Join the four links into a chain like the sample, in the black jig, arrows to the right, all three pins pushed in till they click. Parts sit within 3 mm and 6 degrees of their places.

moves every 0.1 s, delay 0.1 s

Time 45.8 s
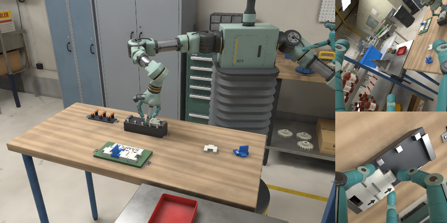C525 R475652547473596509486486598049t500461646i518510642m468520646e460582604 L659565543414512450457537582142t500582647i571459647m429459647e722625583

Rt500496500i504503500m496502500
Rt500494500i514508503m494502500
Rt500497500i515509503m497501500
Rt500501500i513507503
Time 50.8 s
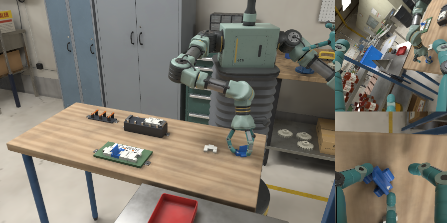C525 R580663495506595469425484436067t500457646i536521646m465520646e514592542 L659565543414512450457537582142t500582647i571459647m429459647e722625584

R499504501t500504500i494496500m506497500
Rt500500501i501501500m498501500
Rm498501500
Rt500501500i499500500m501499500
Rt500506498i491495498m509495498
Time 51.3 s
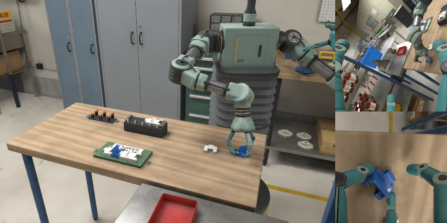C525 R580664495506595469425484436064t500459647i534520646m466520646e514592542 L659565543414512450457537582142t500582647i571459647m429459647e722625584

Rt500512497i485491496m515491496
Rt500514497i483490495m517489495
Ri489494497m513489496
Rt500515496i492495498m513485495
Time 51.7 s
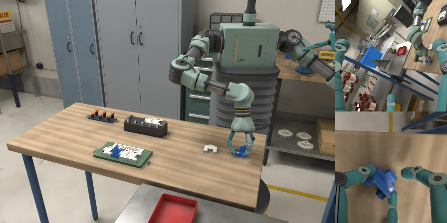C525 R580664495506595469425484436049t500462646i521512643m472521646e514592542 L659565543414512450457537582142t500582647i571459647m429459647e722625584

Rm512483495
Ri498499499m511483495
Rt500513497i501501501m509483496
Rt500511497i504502501m507484496
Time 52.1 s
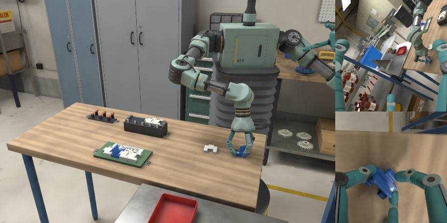C525 R580664495506595469425484436042t500463646i514508641m473522646e514592542 L659565543414512450457537582142t500582647i571459647m429459647e722625584

Rt500510498i505503502m506484497
Rt500509498i505503502m505486497
Rt500510498i502501501m507485497
R499496501t500514496i496498498m512483494
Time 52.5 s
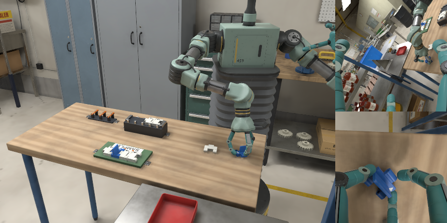C525 R580664495506595469425484436047t500462647i519511643m470520646e514592542 L659565543414512450457537582142t500582647i571459647m429459647e722625584

R498492502t500515496i495497498m514483494
R492487505499504500500m514483493
R484481510500509500500
R471477516500516499500
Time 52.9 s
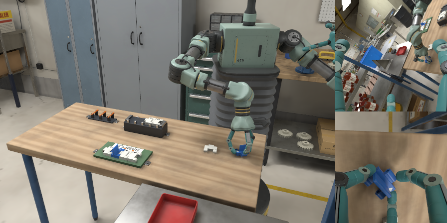C525 R579662496506595469424484438044t500462647i515508641m470519646e512590543 L659565543414512450457537582142t500582647i571459647m429459647e722625584

R458475524500523499500
R445476530500529498500
R437478535501533497500m513482494
R433480536501535496500
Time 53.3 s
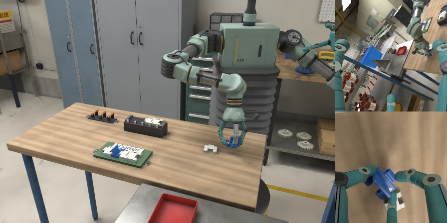C525 R567655501500595468412485455043t500462647i514508641m471519646e503587547 L659565543414511450457537582142t500582647i571459647m429459647e722625584

R431483538501537495500
R430484538501537495500
R430485538500537494500
R430486538500537495500m512481494
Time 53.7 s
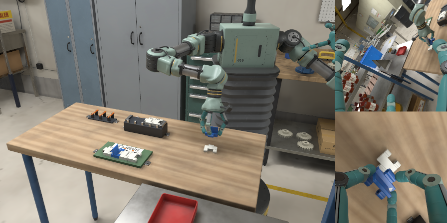C525 R544649512493595470401491494043t500462647i514508641m470519646e486584560 L659565543414512450457537582142t500582647i571459647m429459647e722625584

R430488538500538496500
R430489539501538497500
R431490538501539499500
R431491538502540500500
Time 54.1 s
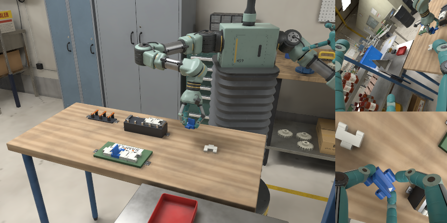C525 R520645523486596475407496536043t500462647i514508641m470519647e471582578 L659565543414512450457537582142t500582647i571459647m429459647e722625584

R431492537503540502500
R430493537504541503500
R430495537505541503500
R432497537506540503500
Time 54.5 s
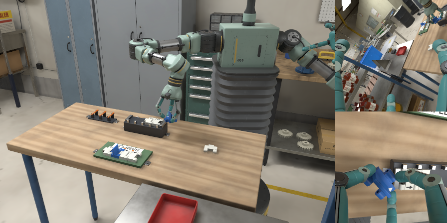C525 R496643535476596486433494574043t500462647i514508641m470519647e463580595 L659565543414512450457537582142t500582647i571459647m429459647e722625584

R435500535505538502500
R443503531504533502500
R454505525503527501500
R468507518502518501500
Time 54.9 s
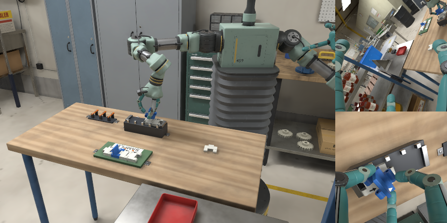C525 R474643546472596503471488595043t500462647i514508641m470519647e459579607 L659565543414512450457537582142t500582647i571459647m429459647e722625584

R481507511502511501500
R492505506501505501500
hold
R500500502
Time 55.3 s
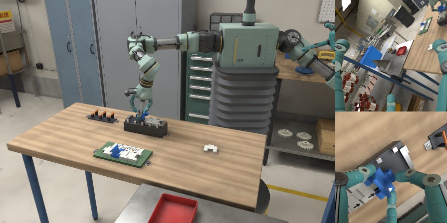C525 R465646550472596511487485598043t500462647i514508641m470519647e459580610 L659565543414512450457537582142t500582647i571459647m429459647e722625584

hold
hold
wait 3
R503498500
hold
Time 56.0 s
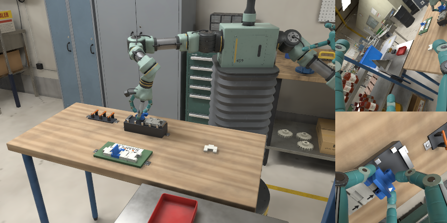C525 R465646550472595511487485598043t500462647i514508641m470519647e459580610 L659565543414512450457537582142t500582647i571459647m429459647e722625584

hold
hold
Rt501514496m511481493
hold
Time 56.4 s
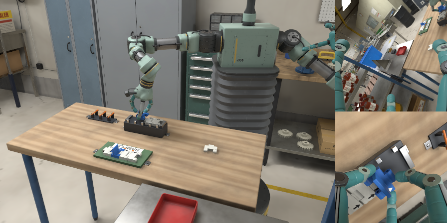C525 R466646550472595511487485598043t500462647i514508641m470519647e459580610 L659565543414512450457537582142t500582647i571459647m429459647e722625584

hold
R501499501
R502500502
R502502503
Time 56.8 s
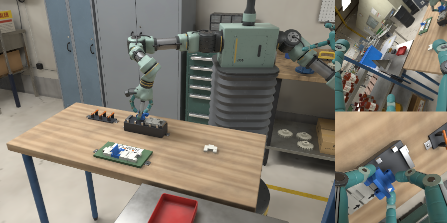C525 R466646550472595511487485598044t500462647i514508641m468518646e459580610 L659565543414512450457537582142t500582647i571459647m429459647e722625584

R502502503
R501503502
R501503501
R501503501
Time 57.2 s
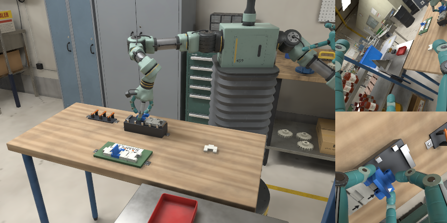C525 R466648551472595511487485598044t500462647i514508641m468518646e459580610 L659565543414512450457537582142t500582647i571459647m429459647e722625584

hold
R501501500
R500500500
R500501500
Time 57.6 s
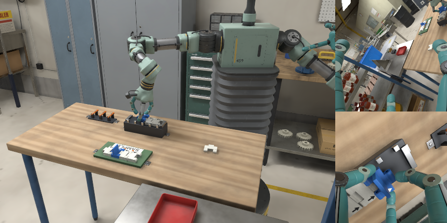C525 R466649550472595511487485598044t500462647i514508641m468518646e459580610 L659565543414512450457537582142t500582647i571459647m429459647e722625584

R501503501
R501504501
R501505500
R501504500
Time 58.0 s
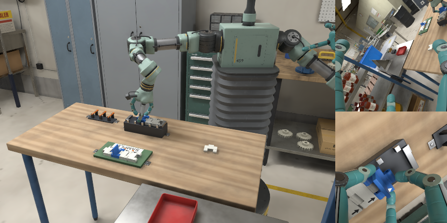C525 R466650550472595511487485598044t500462647i514508641m468518646e459580609 L659565543414512450457537582142t500582647i571459647m429459647e722625584

R501503500500501500500
hold
R501500501499501501500
hold
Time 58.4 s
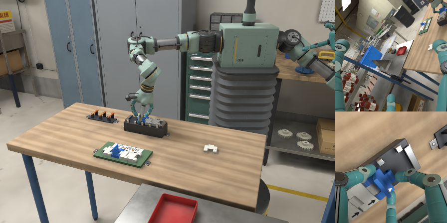C525 R466651550472595511488485598044t500462646i514508641m468518646e459581609 L659565543414512450457537582142t500582647i571459647m429459647e722625584

hold
hold
hold
Rt500507499m508492498
Rt500499500m500500501
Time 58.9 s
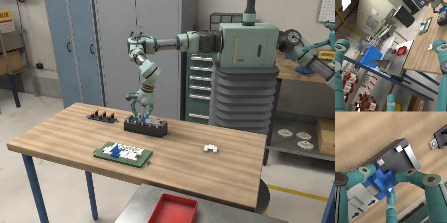C525 R466651550472595510488486598044t500462646i514508641m468518646e459581609 L659565543414512450457537582142t500582647i571459647m429459647e722625584

Rt500499500i501501500m499500500
Rt500498500i503502501m497501500
Rt500497500i504502501m496501500
Rt500494500i512507503m493502500
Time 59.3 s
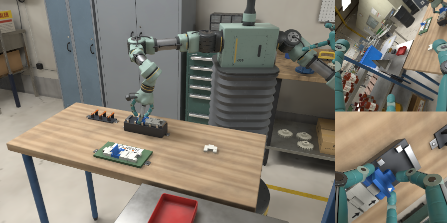C525 R466651550472595510488486598048t500460647i516509642m468520647e459581609 L659565543414512450457537582142t500582647i571459647m429459647e722625584

Ri517510504m492503500
Rt500499500i516509504m495502500
Rt500502500i511506502m499500500
Ri506504501m501499500
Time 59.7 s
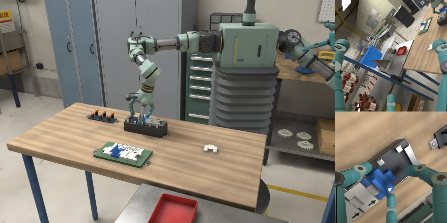C525 R466652550472595510489486598068t500455647i532519646m461522647e459581609 L659565543414512450457537582142t500582647i571459647m429459647e722625584

Ri504502500m502499500
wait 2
R500498502
R498498504
R496497505
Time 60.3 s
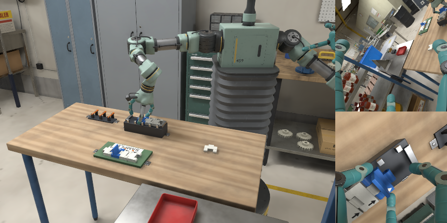C525 R466652550472595510489486598070t500457647i537521646m463521647e459581609 L659565543414512450457537582142t500582647i571459647m429459647e722625584

R497497506
R499498506
R501498505
hold
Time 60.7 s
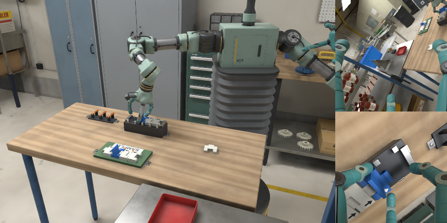C525 R465651551472595510488486598070t500457647i537521646m463521647e459580611 L659565543414512450457537582142t500582647i571459647m429459647e722625584

R501499503
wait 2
R500498500t500502499
R500497499t500499499i504502500m497502500
R500493498t500498499
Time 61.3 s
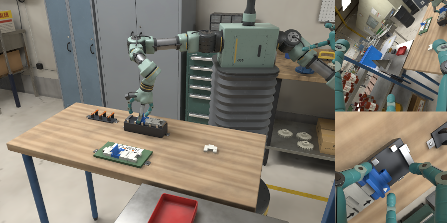C525 R465651552472595510489486598071t500455647i537521646m463521647e458580611 L659565543414512450457537582142t500582647i571459647m429459647e722625584

R501488498m497502500
R505481496500497500500
R512476493499493499500
R525476486498484499500t500500501
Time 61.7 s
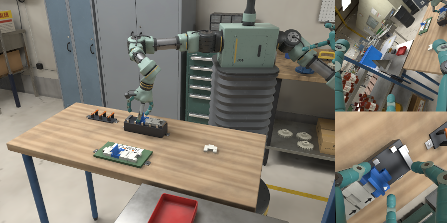C525 R465648551472595510488486598077t500453646i541523646m460523647e459580611 L659565543414512450457537582142t500582647i571459647m429459647e722625584

R537479479496476499500
R551486470495467498500
R562494463494460498500
R568501459494456497500
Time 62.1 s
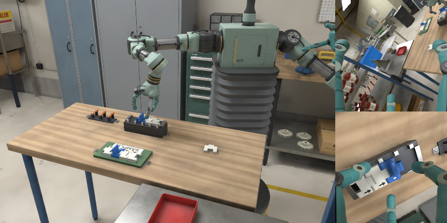C525 R476642545472596500465490593077t500453647i541523646m460523647e459579607 L659565543414512450457537582142t500582647i571459647m429459647e722625584

R571505458494454497500e512505456
R571507458496455498500e517504449
R571509457498456500500
R571510457500457503500
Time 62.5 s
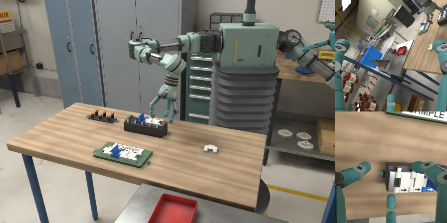C525 R499643531479596482424496565077t500453647i541523646m460523647e463581593 L659565543414512450457537582142t500582647i571459647m429459647e722625584

R571513457502457505500
R571514457502458506500
R569516457502459506500
R564519462501462505500
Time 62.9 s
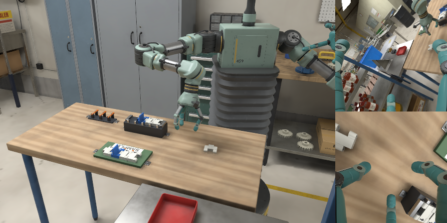C525 R523648517486596475403491521077t500453647i541523646m460523647e474583573 L659565543414512450457537582142t500582647i571459647m429459647e722625583

R556521467500466504500
R542522475499474503500
R529521483499482501500
R516516491499490500500
